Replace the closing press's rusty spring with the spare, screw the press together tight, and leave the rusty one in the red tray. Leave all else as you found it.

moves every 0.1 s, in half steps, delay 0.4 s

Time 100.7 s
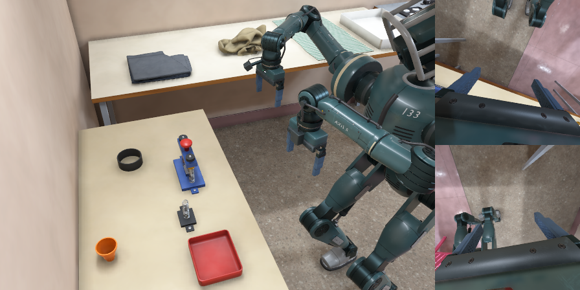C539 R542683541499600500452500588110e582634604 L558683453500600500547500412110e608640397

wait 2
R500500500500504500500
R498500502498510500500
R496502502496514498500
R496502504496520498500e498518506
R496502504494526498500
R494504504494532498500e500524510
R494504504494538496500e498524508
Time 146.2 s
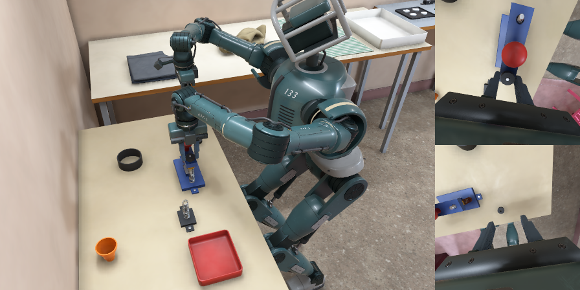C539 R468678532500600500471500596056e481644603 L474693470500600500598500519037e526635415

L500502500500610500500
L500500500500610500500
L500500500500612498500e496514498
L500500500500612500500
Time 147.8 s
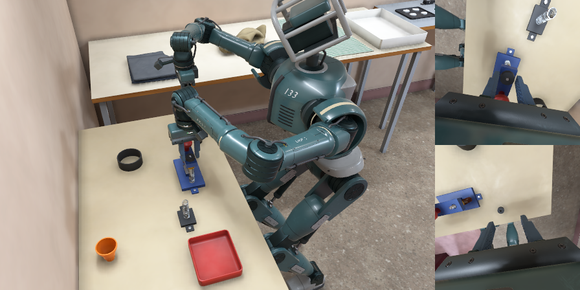C539 R468678532500600500471500596056e481644603 L474693470500600500403500477035e523647413

L500502500500610500500
L500500500500610500500
L500500500500612500500e498508500
L500500500500610500500
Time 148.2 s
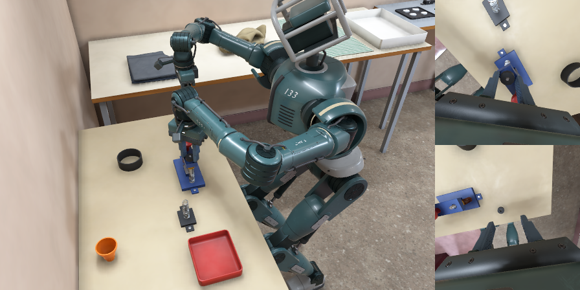C539 R468678532500600500471500596056e481644603 L474694470500600500423500564035e523650413

L500500500500612500500
L500502500500604500500e500504500
L500502500500572500500
L500500500500536500485
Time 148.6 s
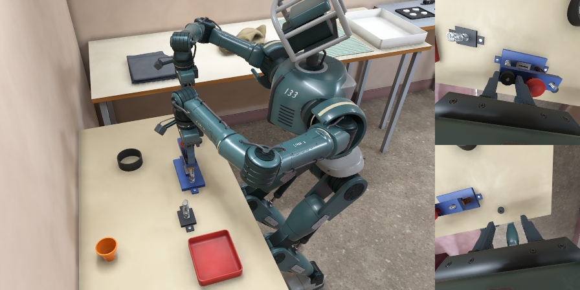C539 R468678532500600500471500596056e481644603 L474693470500600500495500600035e522651413

L500500500500506500500
L500500500500484500500
L500500500500444500500
L500500500500406500500
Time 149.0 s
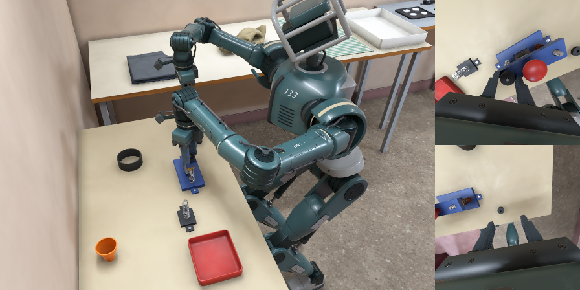C539 R468678532500600500471500596056e481644603 L474694470500600500546500589035e522652413

L500498500500390500500e502488500
L500498500500390500500
L500498500500388500500
L500498500500386500500e502490500
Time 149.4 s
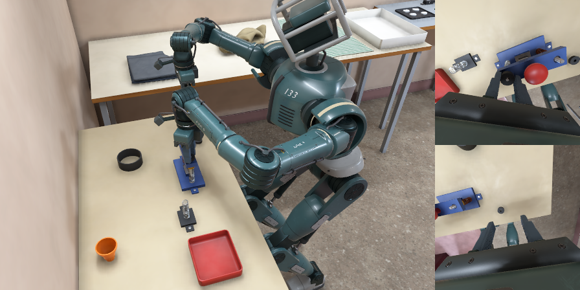C539 R468678532500600500471500596056e481644603 L474694470500600500511500599028e522652413

L500498500500386500500
L500498500500386500500
L500498500498388500500e502486502
L500498500498388500500
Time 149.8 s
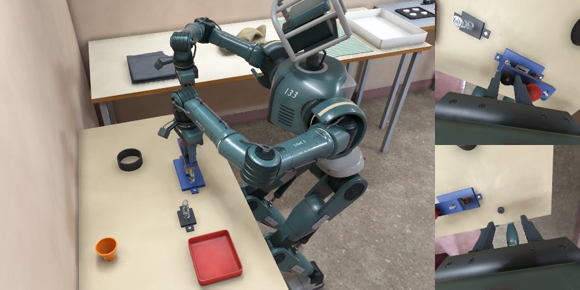C539 R468678532500600500471500596056e481644603 L474694470500600500434500575028e523650413

L500498500500388500500
L500498500500388502500e504484500
L500496500500386500500
L500496500500386500500
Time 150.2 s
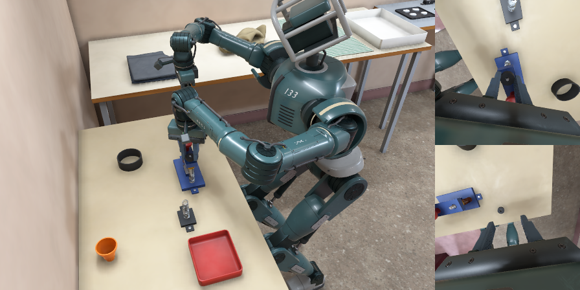C539 R468678532500600500471500596056e481644603 L474694470500600500400500502028e523648413

L500496500498388500500e502484504
L500496500498388500500
L500496500500388500500
L500496500500388502500e504482502
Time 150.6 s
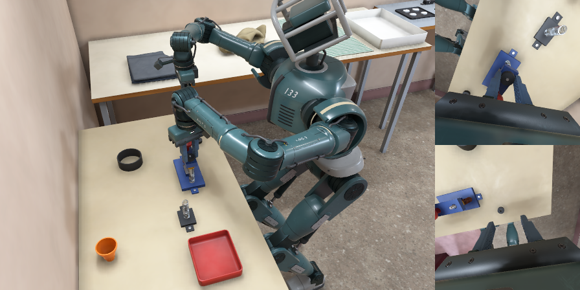C539 R468678532500600500471500596056e481644603 L474694470500600500432500427028e524645413

L500496500498386500500
L500496500500388500500
L500496500500388500500e504480504
L500496500498388500500
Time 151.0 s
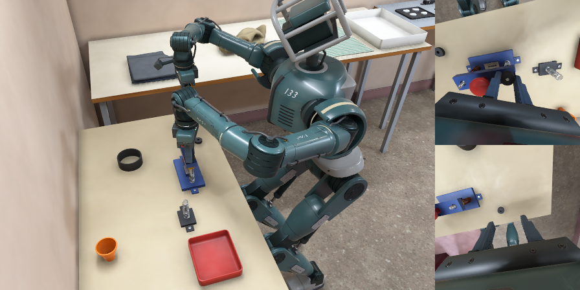C539 R468678532500600500471500596056e481644603 L474693470500600500508500400028e524642414

L500496500498388500500
L500496500500386500500e506478506
L500496500500386500500
L500496500500396500500
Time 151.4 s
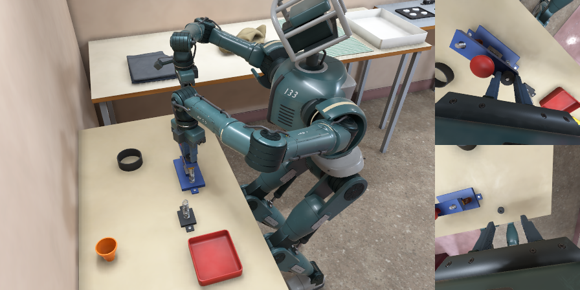C539 R468678532500600500471500596056e481643603 L474693470500600500579500439028e525639414

L500496500500434500500
L500496500500476500500
hold
hold
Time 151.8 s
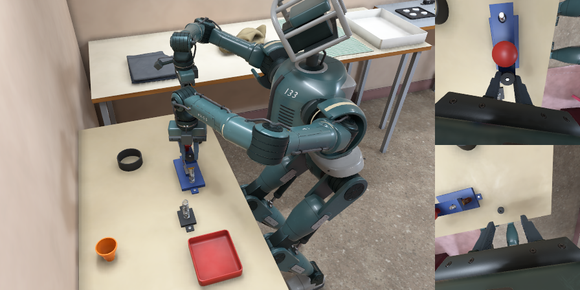C539 R468678532500600500471500596056e481644603 L474693470500600500599500516028e526635415

L500496500500508500510
L500496500500522500507
L500498500500556500500
L500502500500592500500e496512498
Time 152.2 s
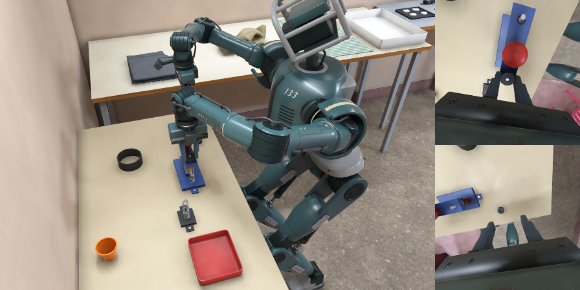C539 R468678532500600500471500596056e481644603 L474693470500600500596500527028e526635416

L500502500500608500500
L502502500500610500500
L500502500500610500500e496516496
L500500498500612500500
